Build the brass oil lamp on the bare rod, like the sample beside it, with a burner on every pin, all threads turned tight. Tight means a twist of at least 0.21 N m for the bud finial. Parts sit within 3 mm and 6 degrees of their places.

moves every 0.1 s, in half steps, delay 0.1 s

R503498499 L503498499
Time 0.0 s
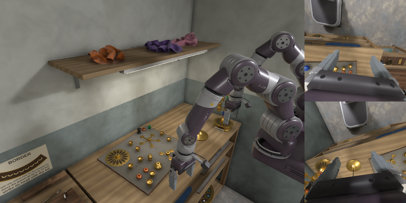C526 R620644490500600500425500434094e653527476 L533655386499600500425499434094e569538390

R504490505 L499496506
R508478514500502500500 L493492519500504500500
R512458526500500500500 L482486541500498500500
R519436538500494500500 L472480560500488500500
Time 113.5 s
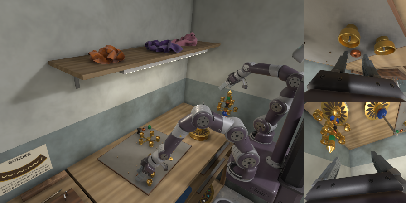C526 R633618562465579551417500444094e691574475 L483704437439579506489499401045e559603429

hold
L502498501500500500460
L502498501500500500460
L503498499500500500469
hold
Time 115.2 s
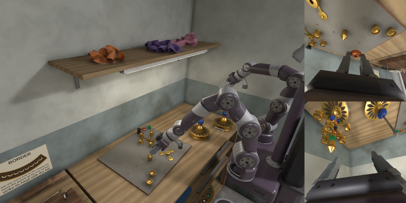C526 R633618562466579551417500444094e691574475 L507673460442579520467500406031e588580432

Re500496500 L580448584500526500500e562470503
L581450585500528500500
L583452586500530500500
L581452585501530498500
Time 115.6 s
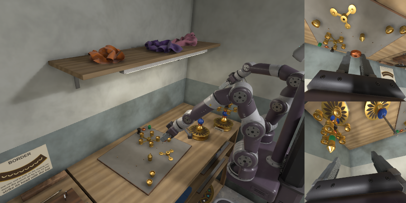C526 R633618562465579551417500444094e691574475 L523663476446579530450499414031e601575432

L583454586501530498500
L585452587501532498500
L586454586501532498500
L584456585501534498500
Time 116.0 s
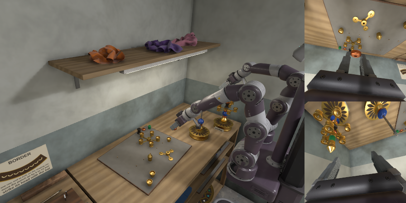C526 R633618562465579551417500444094e691574475 L540654493454579541433499426031e609573429

L584456585501534498500
L584458585501534498500
L585458583501532498500
L587460584501532498500
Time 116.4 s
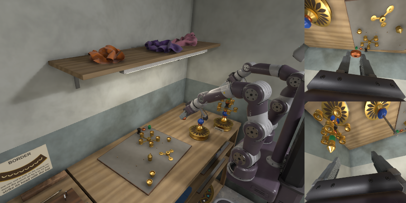C526 R633618562465579551417500444094e691574475 L556645509464579550418499443031e612572429

L587460584503532499500
L585460583503532499500
L585462583501530498500
L585462583501530498500
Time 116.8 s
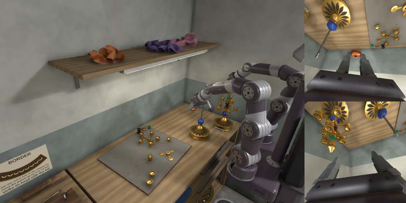C526 R633618562465579551417500444094e691574475 L574637526476579556408499461031e612572433

L583466579501528498500
L582470576501526498500
L571478567501520498500
L554486550503516499500
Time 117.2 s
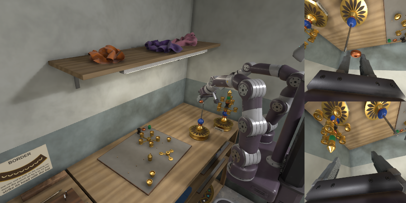C526 R633618562465579551417500444094e691574475 L590632541486580559403499477031e612574441

L533492530503510499500
hold
L503496502
hold
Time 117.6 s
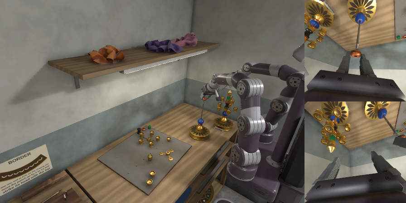C526 R633618562465579551417500444094e691574475 L594631545489579560402500482031e612574444

hold
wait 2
L499500497
hold
hold
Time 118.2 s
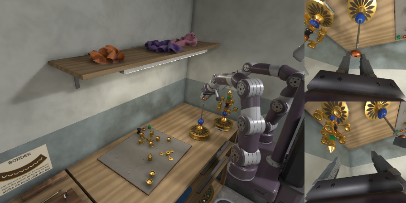C526 R633618562465579551417500444094e691574475 L594631545489579560402500482031e612574444

L498498499
hold
L499500497
L499504497
L498508499
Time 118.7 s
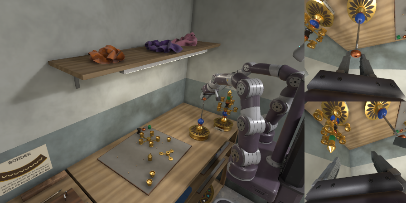C526 R633618562465579551417500444094e691574475 L594631545489579560402500482031e612574444

L498510499
L500510500
L500508500
L501510498
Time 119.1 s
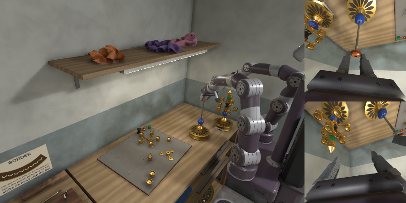C526 R633618562465579551417500444094e691574475 L594633546489579560402500482031e612575444

L499510497
L499510497
L499510497
L501510498
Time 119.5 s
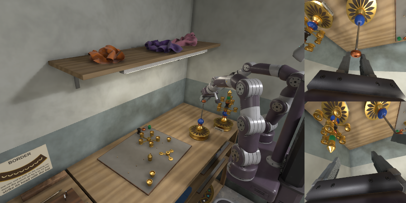C526 R633618562465579551417500444094e691574475 L594636545489579560402500482031e612575445

L501510498
L501510498
L498510499
L499508497
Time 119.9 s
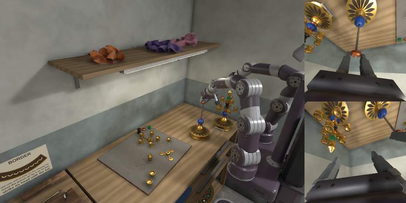C526 R633618562465579551417500444094e691574475 L594638546489579560402500482031e612575445

L499506497
hold
hold
hold
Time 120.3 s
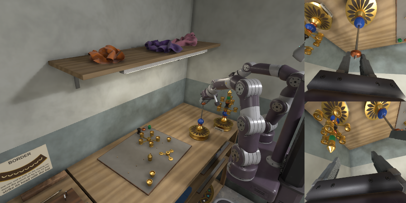C526 R633618562465579551417500444094e691574475 L594639545489579560402500482031e612575446

L501516498
L501536498
L499558497
L499570497
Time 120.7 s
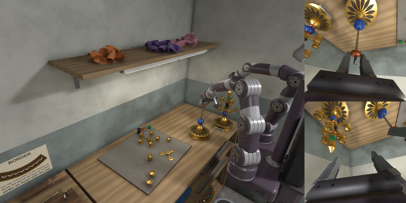C526 R633618562465579551417500444094e691574475 L594646546489579560402500482031e611576448

L499580497
L500582496
L500574496
L500564496
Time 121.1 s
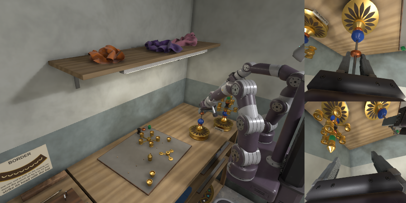C526 R633618562465579551417500444094e691574475 L594663546489579561402500482031e610580454

L499544497
L499528497
L500512496
hold
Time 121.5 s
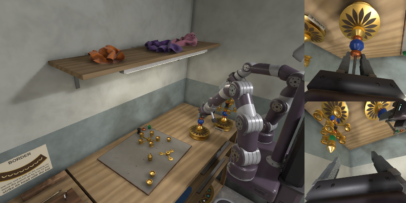C526 R633618562465579551417500444094e691574475 L594670546489579561402500482031e610582458

hold
L499498497500500500500
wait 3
L499498497500500500511
hold
hold
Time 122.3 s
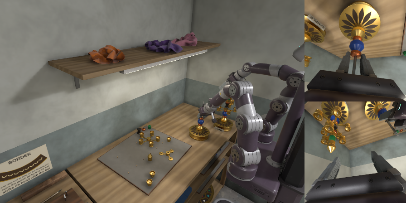C526 R633618562465579551417500444094e691574475 L594670545488579561402500482042e610582457

L502498482
L505500461
L492498444498494499500
L471494436498488499500
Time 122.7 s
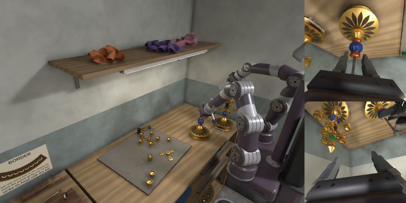C526 R633618562465579551417500444094e691574475 L594670540488579561402500481042e610580453

L439492439500482500500
L409494446500476500500
L389496460500470500500
L376498469497468501500
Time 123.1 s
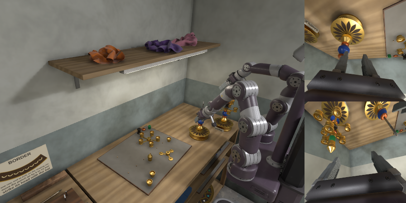C526 R633618562465579551417500444094e691574475 L581669529480579559405500468042e607578447

L374502476497470501500
L371502482499472502500
L370506486502472501500
L371510489502474501500
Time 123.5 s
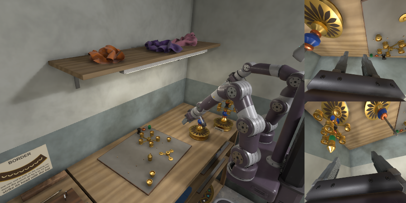C526 R633618562465579551417500444094e691574475 L556670525469579553414500449042e599580450

L373516490499476502500
L373522493499478502500
L378528493501478503500
L381534495501480503500
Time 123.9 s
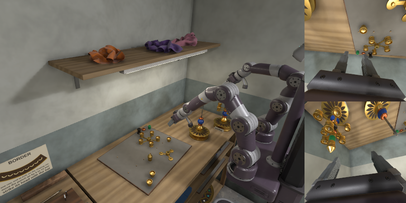C526 R633618562465579551417500444094e691574475 L531674525461580547423500436042e587587456

L388540495
L395548494502498501500
L419546495502514501500
L445536497501528503500
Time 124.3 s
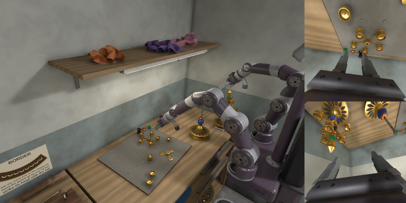C526 R633618562465579551417500444094e691574475 L509683524459580545427501432042e573599460

L468526499501538503500
L476524501502540501500
L476528501503540499500
L475534499502540501500
